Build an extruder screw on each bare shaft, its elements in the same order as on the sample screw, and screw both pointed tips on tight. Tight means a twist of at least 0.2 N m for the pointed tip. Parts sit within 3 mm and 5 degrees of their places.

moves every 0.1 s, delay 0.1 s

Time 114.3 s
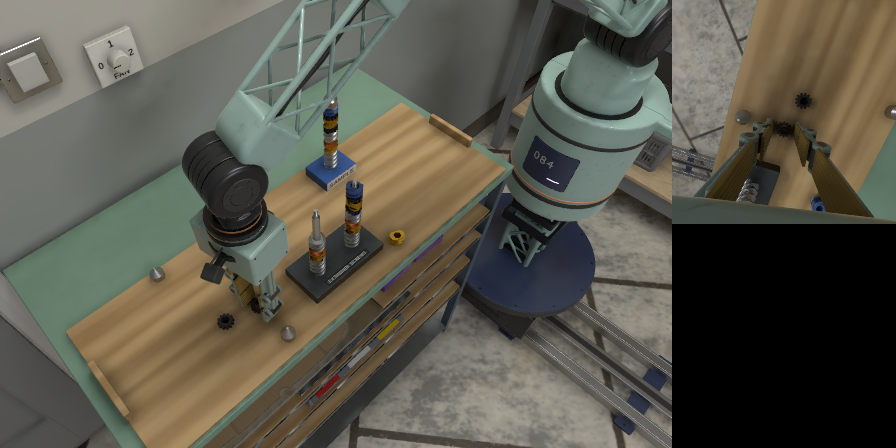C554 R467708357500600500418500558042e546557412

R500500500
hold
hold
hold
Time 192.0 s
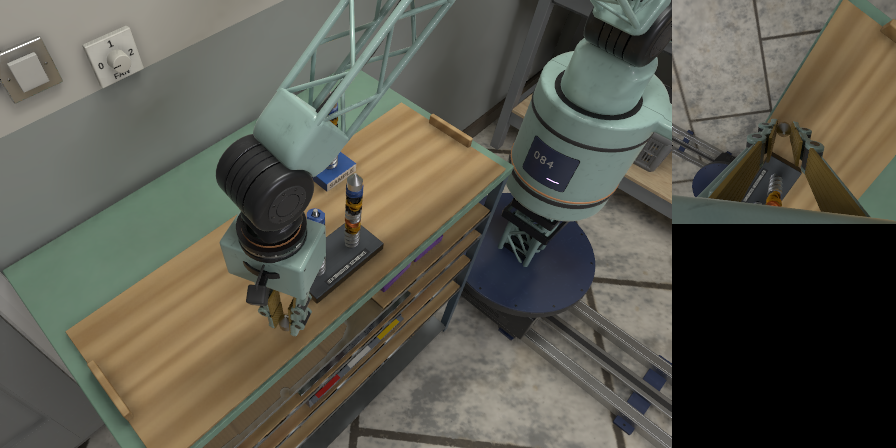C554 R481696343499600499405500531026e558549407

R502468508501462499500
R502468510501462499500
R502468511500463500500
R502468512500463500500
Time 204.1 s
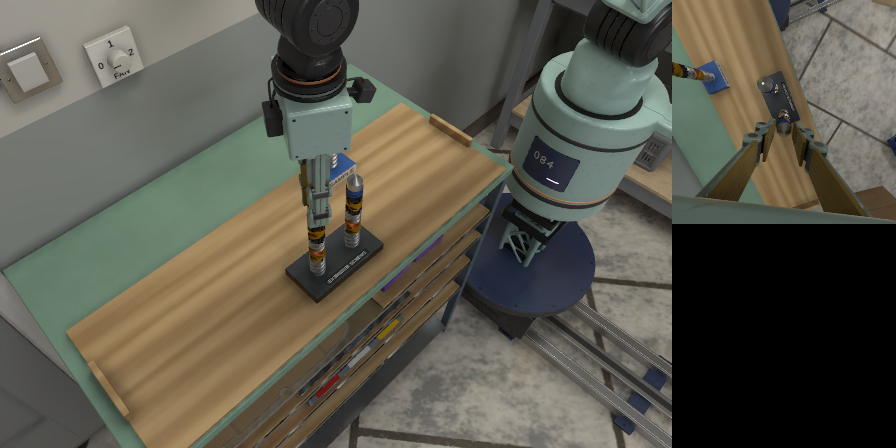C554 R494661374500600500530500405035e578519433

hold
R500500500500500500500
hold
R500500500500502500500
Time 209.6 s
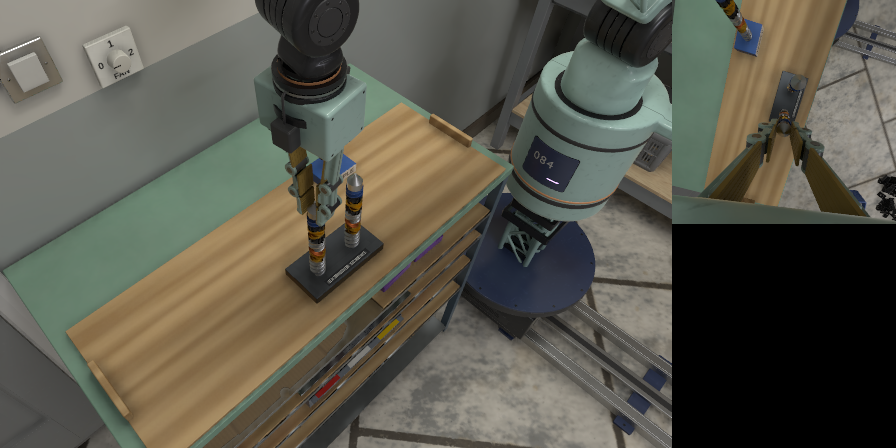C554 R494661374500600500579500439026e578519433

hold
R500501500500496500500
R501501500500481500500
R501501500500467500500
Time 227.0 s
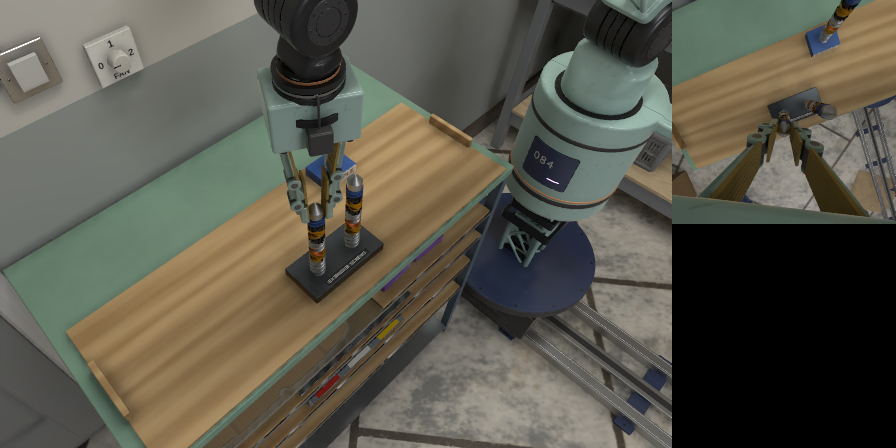C554 R494661374500600500598500518025e578519433

R500499500500541500500
R500499500500541500500
R500499500500539500500
R500499500500525500500
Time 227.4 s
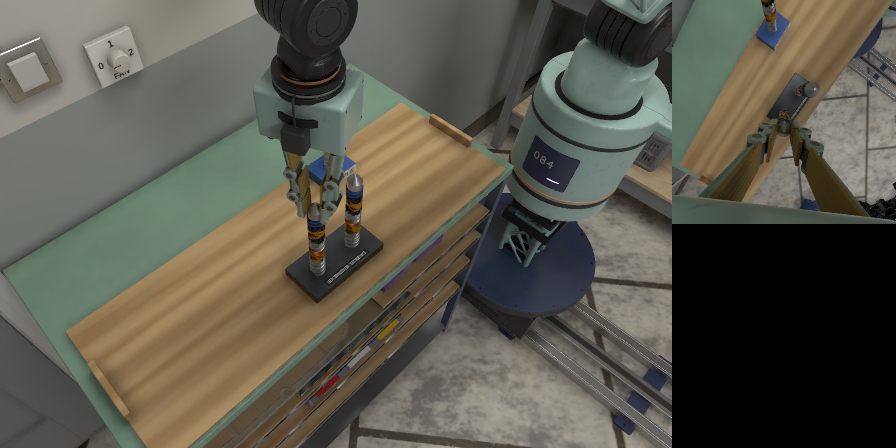C554 R494661374500600500591500459025e578519433

R500499500500509500500
hold
hold
R500499500500500500510
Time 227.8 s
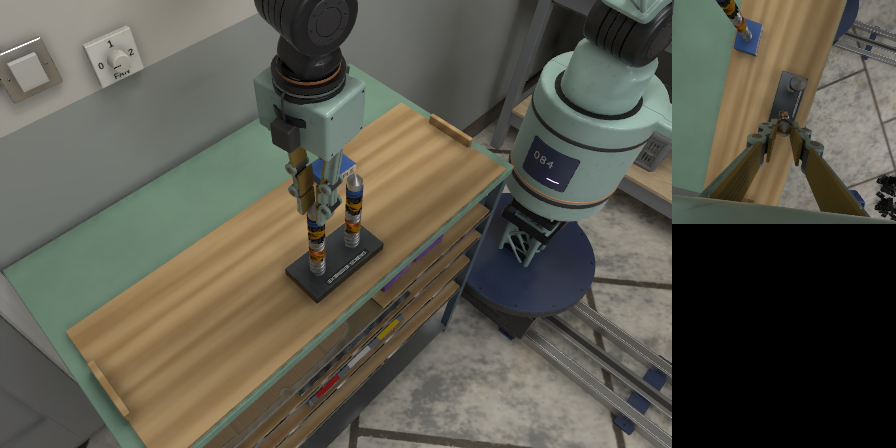C554 R494661374500600500579500439025e578519434

R500499500500500500509
hold
hold
R500500500500498500500
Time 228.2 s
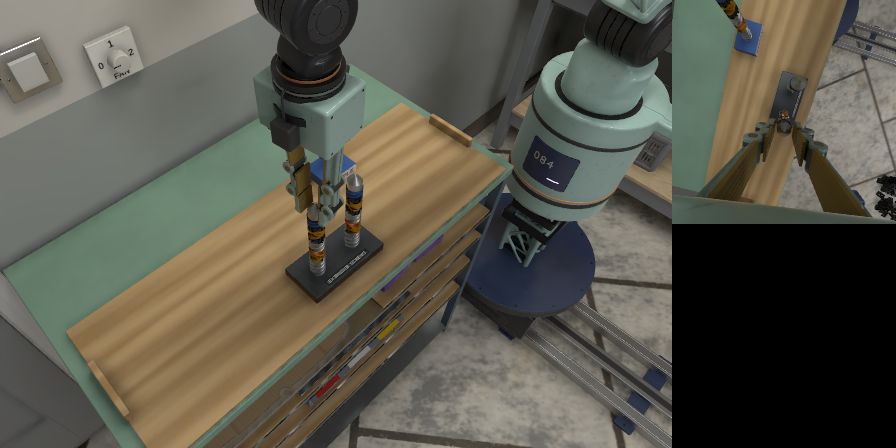C554 R494661374500600500579500439035e578519434

R500500500500485500500
R500501500500469500500
R500501500500460500500
R500500500500459500500
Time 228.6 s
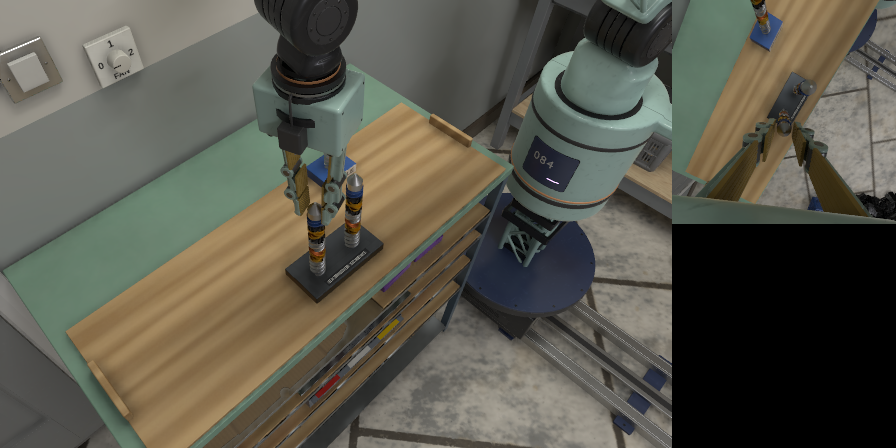C554 R494661374500600500594500465035e578519434

R500500500500459500500
R500500500500459500500
R500500500500459500500
R500500500500459500500
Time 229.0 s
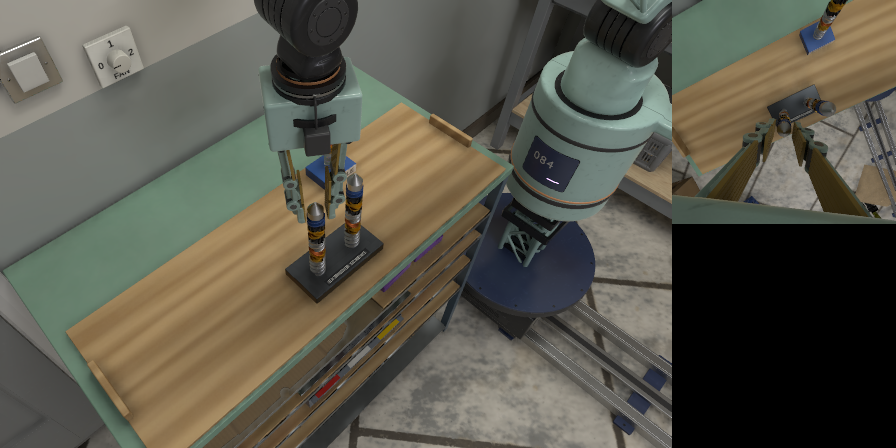C554 R493661374500600500597500525035e578519433

R500500500500459500500
R500500500500460500500
R500500500500460500500
R500500500500459500500
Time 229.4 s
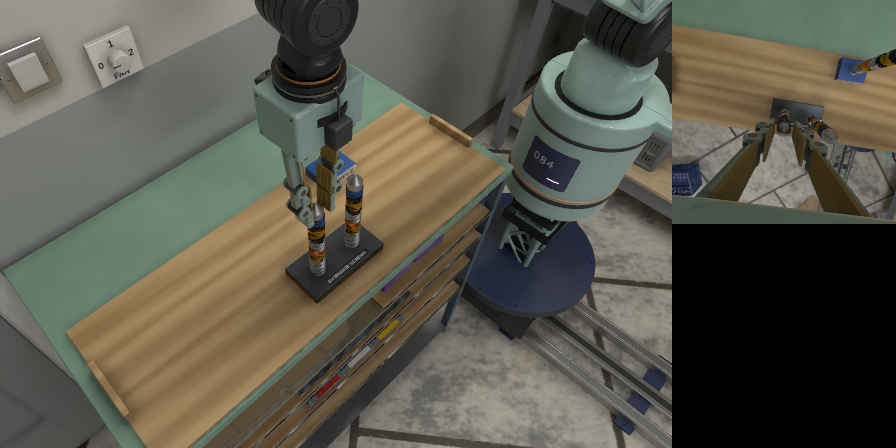C554 R494661374500600500565500576035e578519433

R500500500500459500500
R500500500500459500500
R500500500500459500500
R500500500500459500500
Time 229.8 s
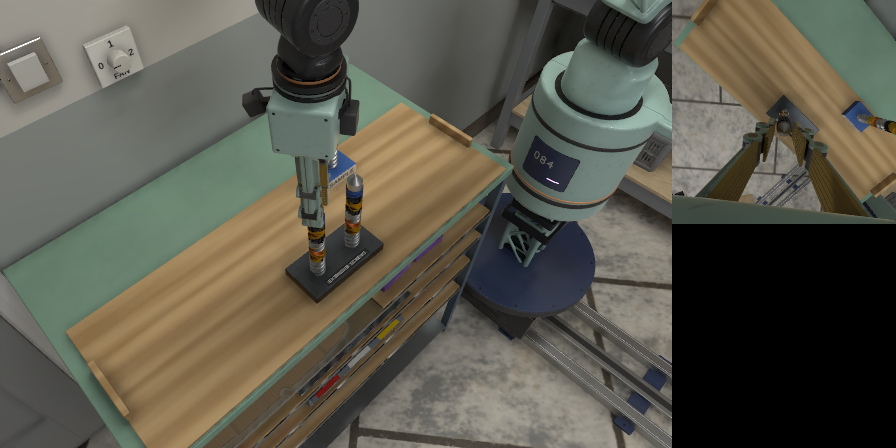C554 R493661374500600500509500600035e578519433

R500500500500459500500
R500500500500459500500
R500500500500459500500
R500500500500459500500
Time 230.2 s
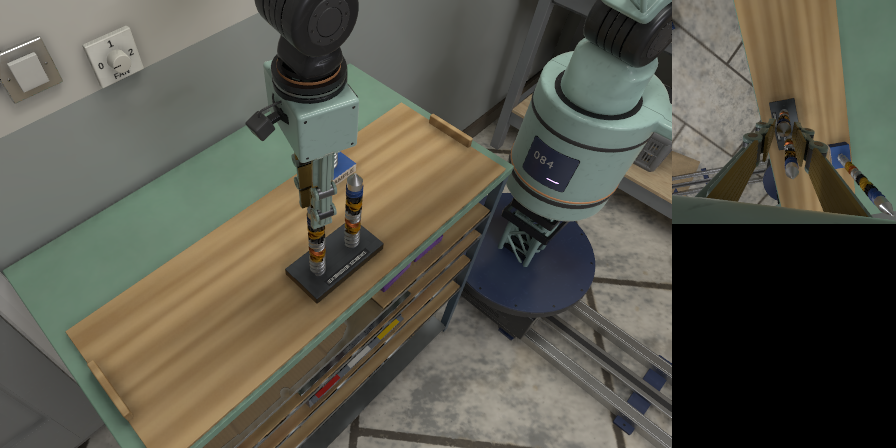C554 R494661374500600500450500587035e578519433

R500500500500460500500
R500500500500460500500
R500500500500459500500
R500500500500459500500
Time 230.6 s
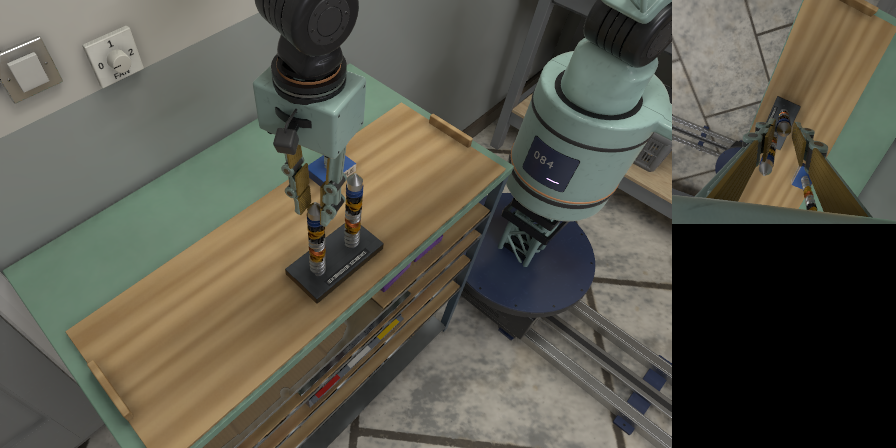C554 R494661374500600500410500543035e578519433

R500500500500459500500
R500500500500459500500
R500500500500459500500
R500500500500459500500
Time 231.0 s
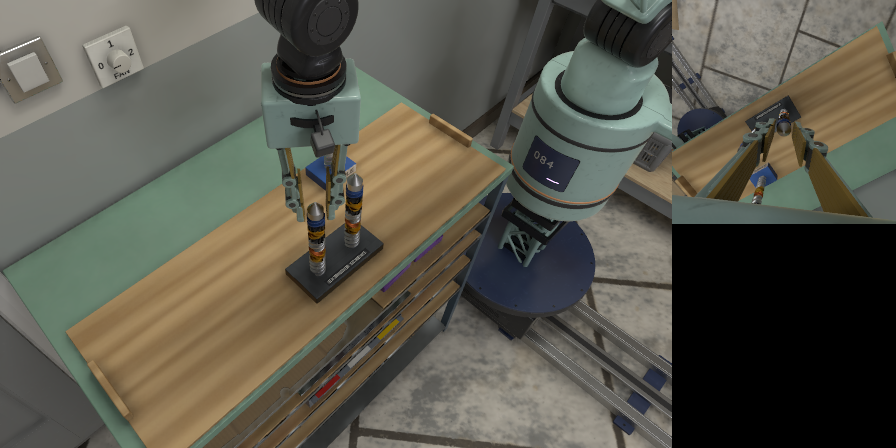C554 R493661374500600500401500483035e578519433

R500500500500460500500
R500500500500460500500
R500500500500459500500
R501500500500459500500
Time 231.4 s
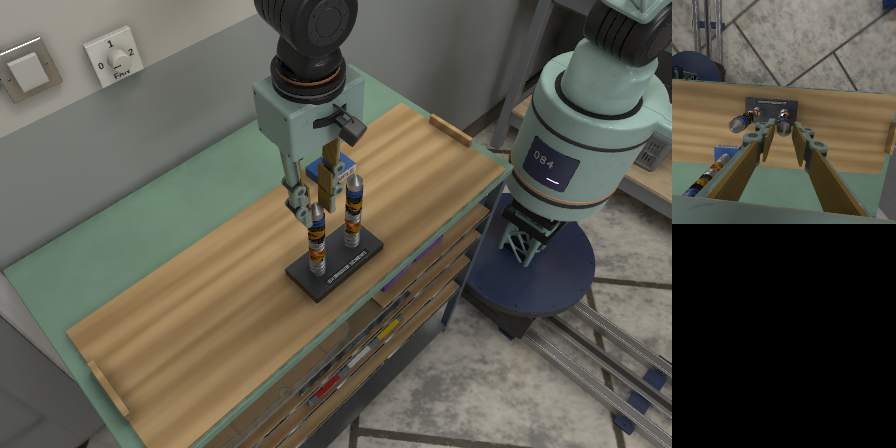C554 R494661374500600500428500430035e578519433

R500500500500459500500
R500500500500459500500
R500500500500459500500
R500500500500459500500
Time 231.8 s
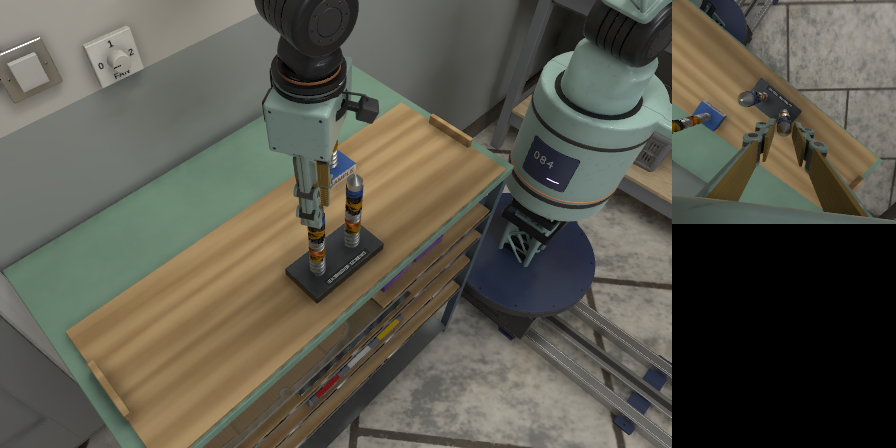C554 R494661374500600500481500402035e578519433

R500500500500459500500
R500500500500463500465
R500500500500478500500
R500500500500493500500
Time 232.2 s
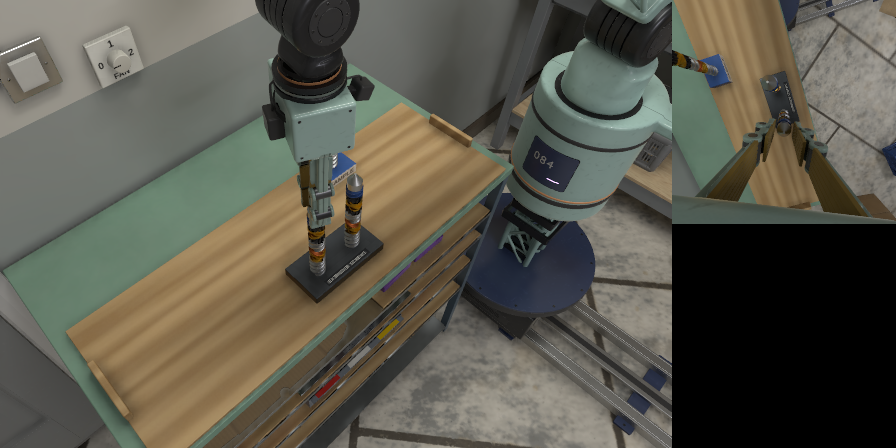C554 R494661374500600500536500407035e578519433

hold
hold
hold
hold
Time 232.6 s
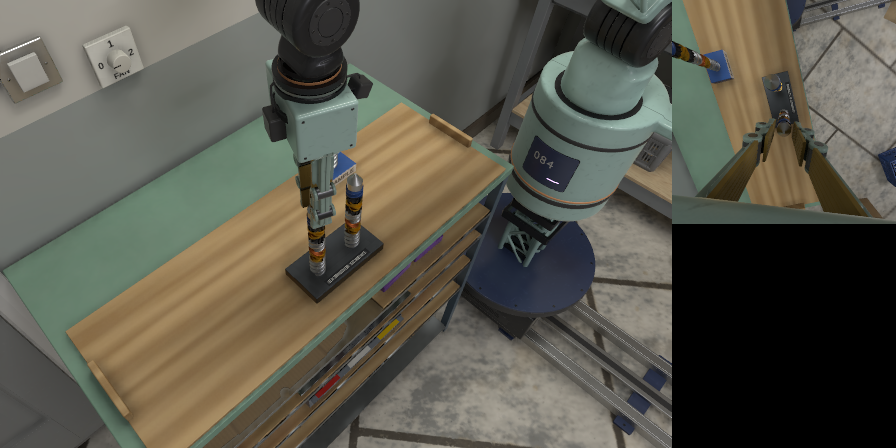C554 R494661374500600500538500407033e578519433

hold
hold
hold
R500500500500504500500
R500500500500518500500
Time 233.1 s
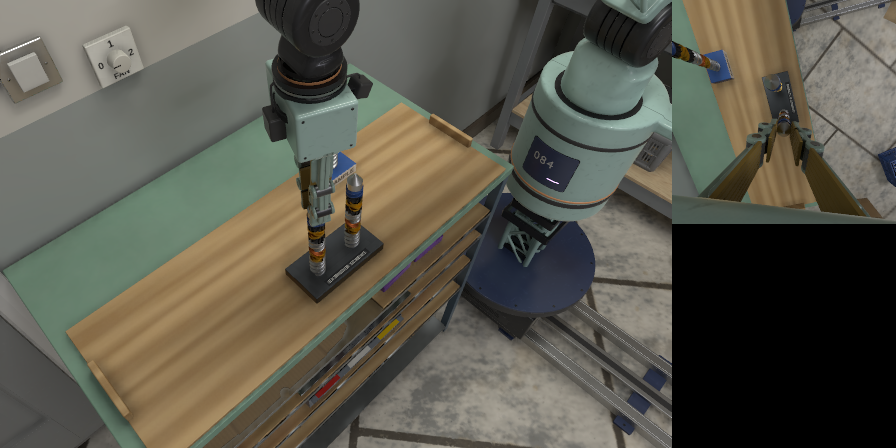C554 R494661374500600500537500407026e578519433

R500500500500533500500
R500500500500540500500
R500500500500542500500
R500500500500541500500
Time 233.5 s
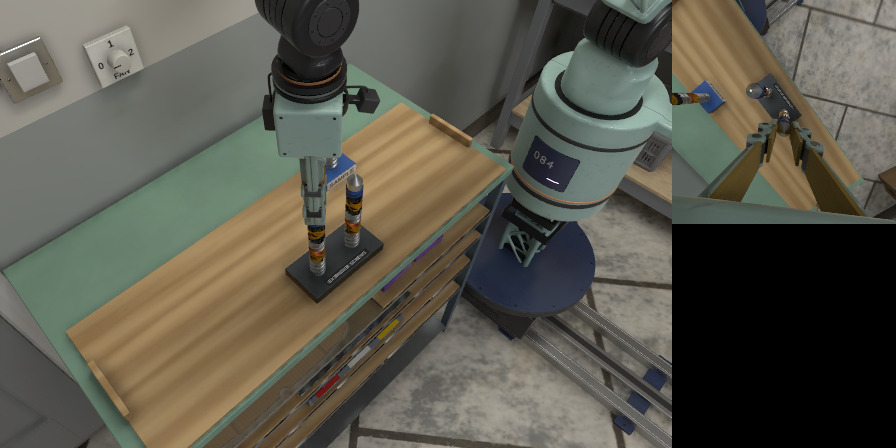C554 R494661374500600500491500400026e578519433

R500500500500541500500
R500500500500541500500
R500500500500541500500
R500500500500541500500
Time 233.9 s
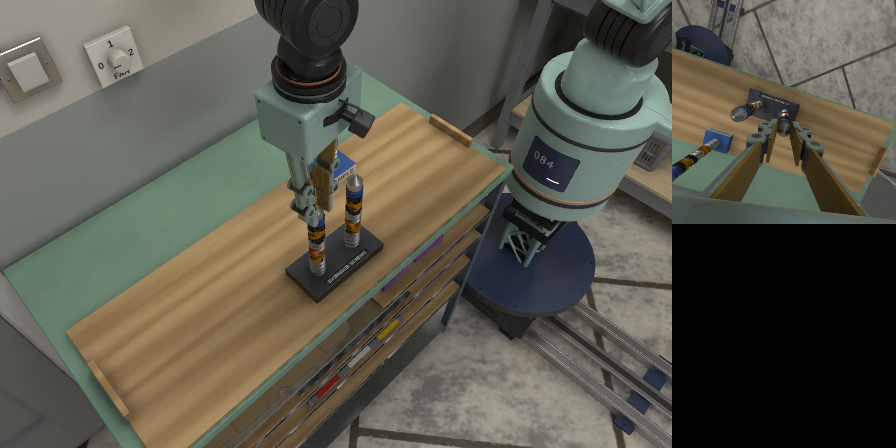C554 R494661374500600500435500424026e578519433

R500500500500541500500
R500500500500541500500
R500500500500541500500
R500500500500542500500
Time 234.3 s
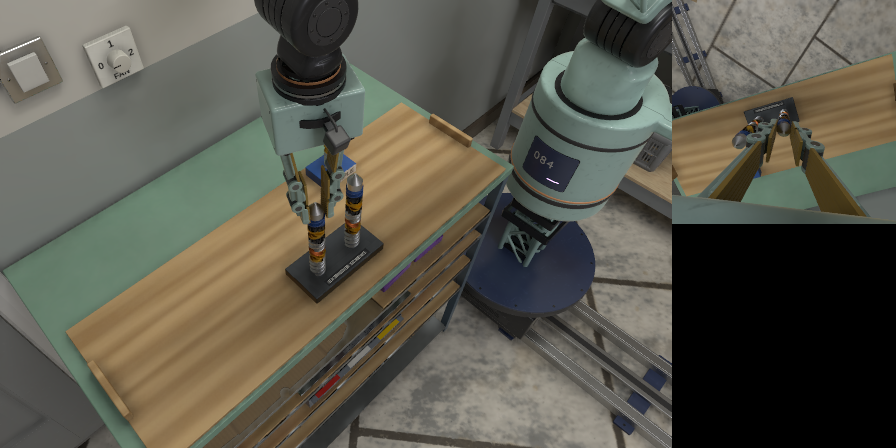C554 R494661374500600500403500474026e578519433

R500500500500541500500
R500500500500541501500
R500500500500541500500
R500500500500542500500
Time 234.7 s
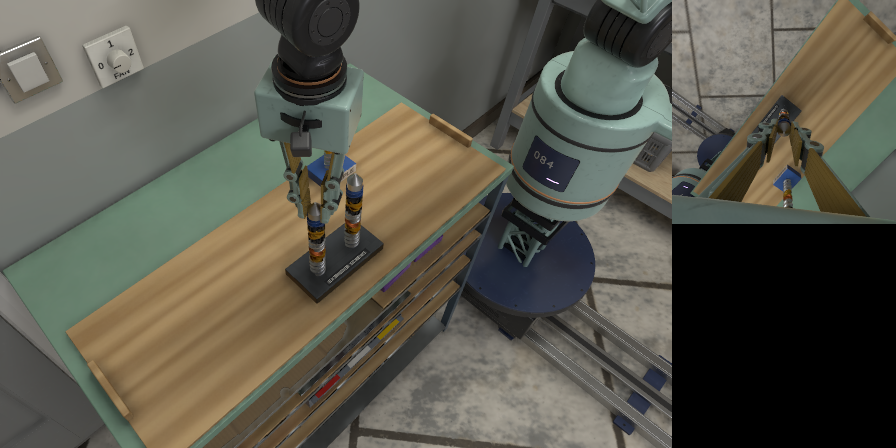C554 R494661374500600500406500534025e578519433

R500500500500542500500
R500500500500542500500
R500500500500542500500
R500500500500542500500
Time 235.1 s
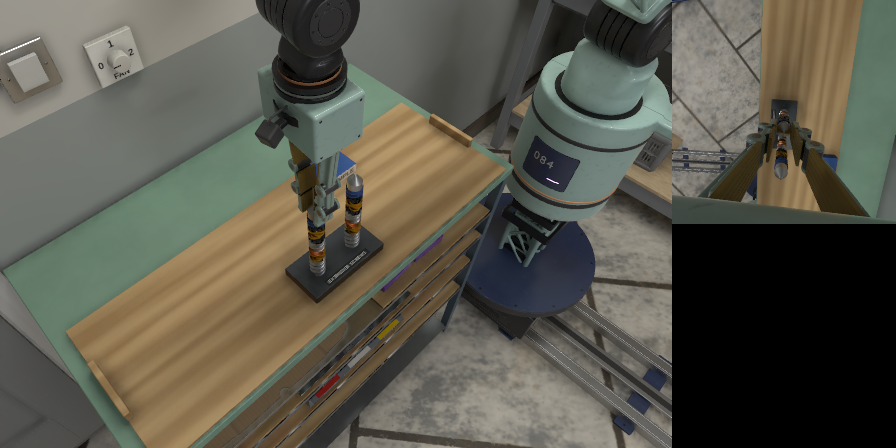C554 R494661374500600500443500582026e578519433

R500500500500541500500
R500500500500541500500
R500500500500541500500
R500500500500542500500
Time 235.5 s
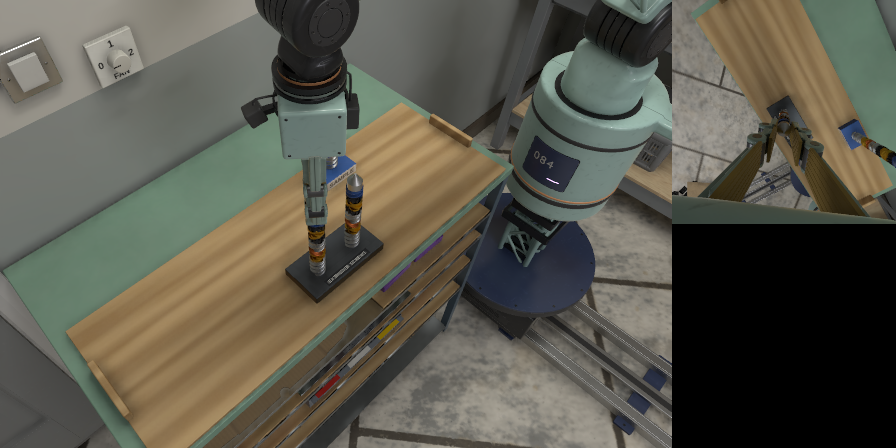C554 R494661374500600500499500600025e578519433

R500500500500542500500
R500500500500542500500
R500500500500542500500
R500500500500542500500
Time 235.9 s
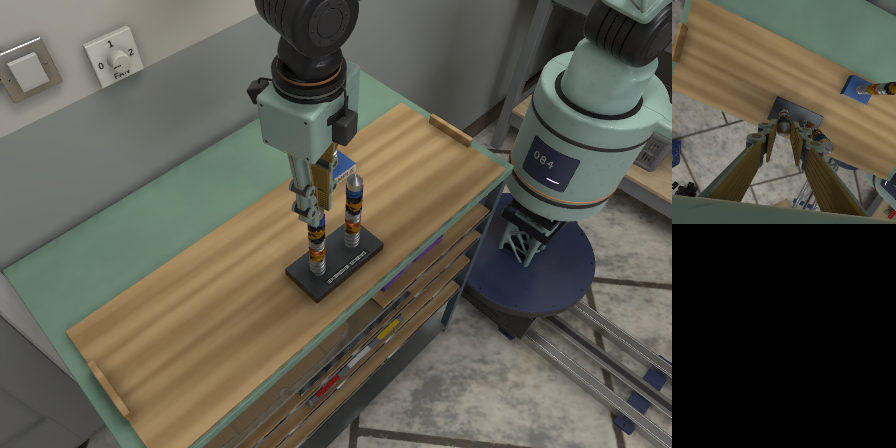C554 R494661374500600500557500582027e578519433

R500500500500542500500
R500500500499541501500
R500500500499542501500
R500500500500542500500
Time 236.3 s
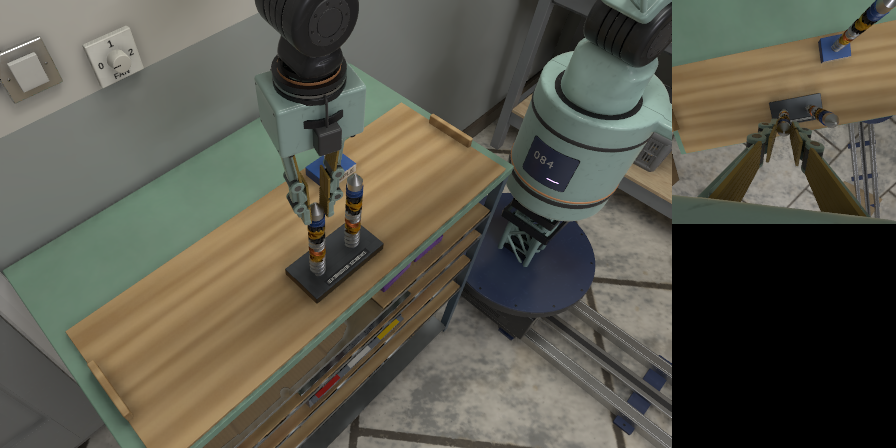C554 R494661374500600500593500536026e578519433

R500500500500542500500
R500500500500541501500
R500499500500541500500
R500499500500541499500
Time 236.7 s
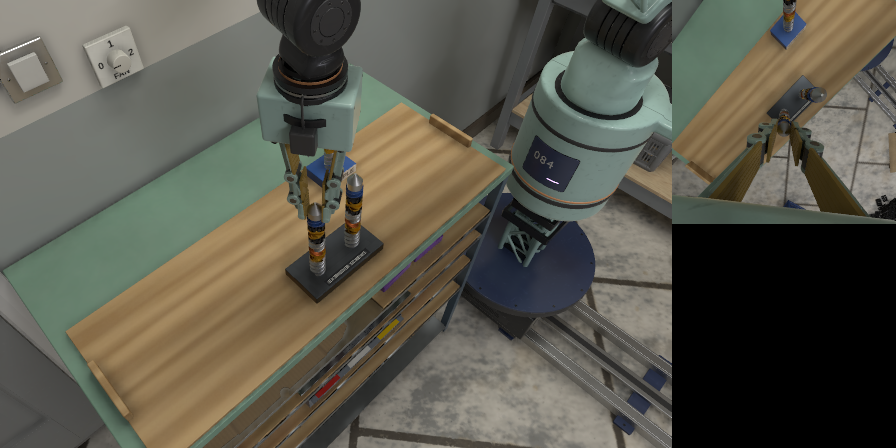C554 R494661374500600500597500475025e578519433

R500500500500536500500
R500500500500520500500
R500500500500506500500
hold
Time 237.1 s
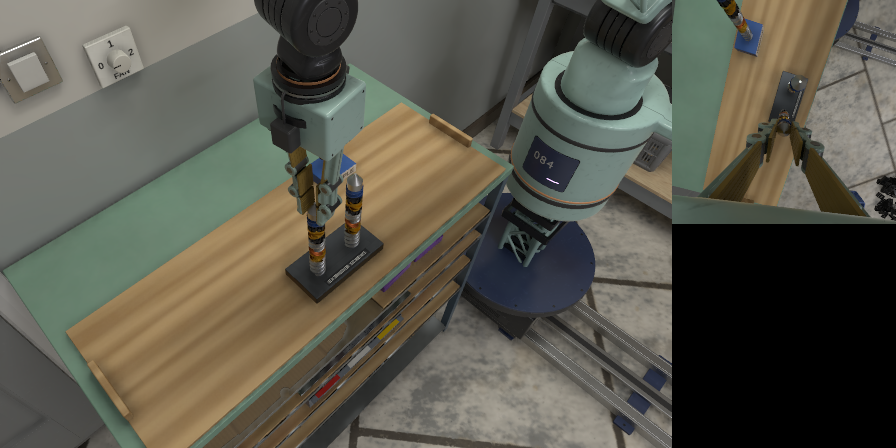C554 R494661374500600500579500439026e578519433

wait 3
R500501500
hold
hold
R500501500501500500516
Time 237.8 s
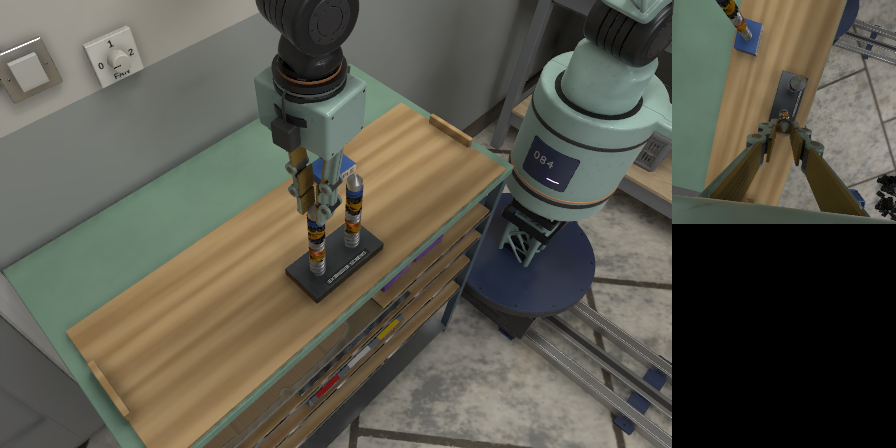C554 R494661374500600499579500439026e578519434

hold
hold
hold
hold
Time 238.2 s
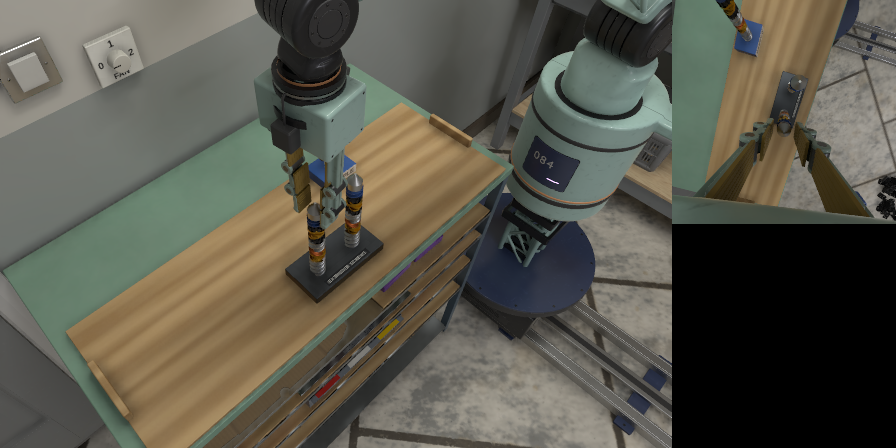C554 R494661374500600500579500439042e578519433

hold
R500496500
R500488500
R500476500
R500464500
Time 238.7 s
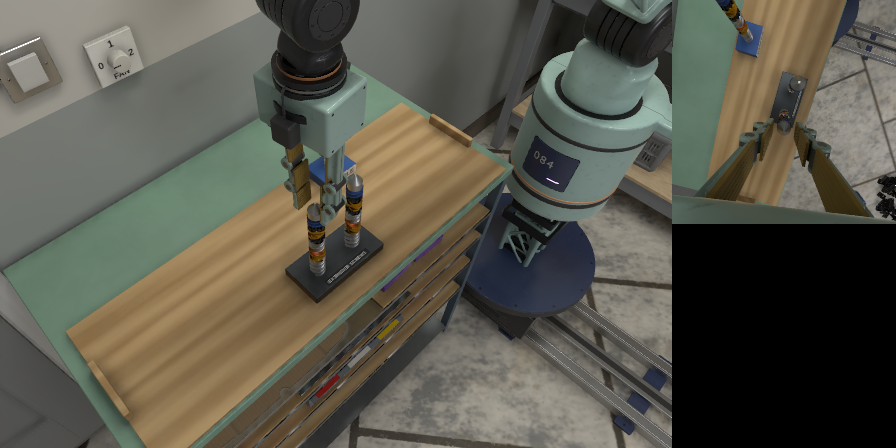C554 R494658374500600500579500439042e579518434

R500457500
R500459500
R500468500
R500478500
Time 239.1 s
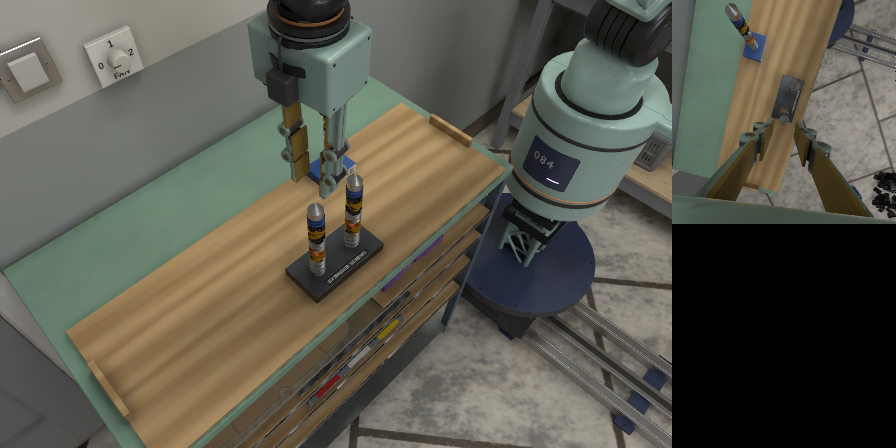C554 R494641374499600500579501439042e584514437

R500487500
hold
R500500499
R500500500
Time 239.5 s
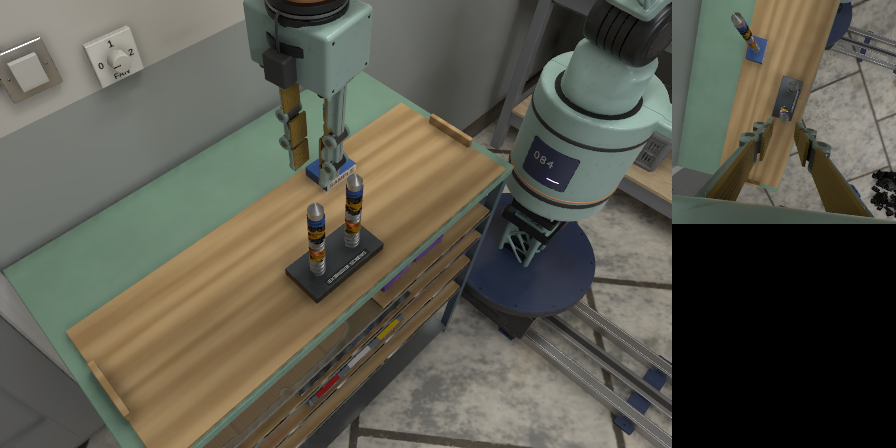C554 R494636374500600500579500439042e585513438

hold
hold
hold
hold
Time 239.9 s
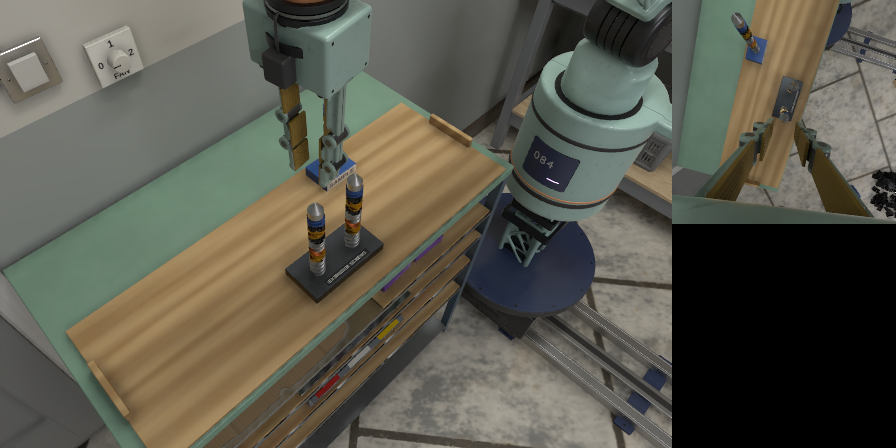C554 R494636374500600500579500439042e585513438

hold
hold
hold
hold
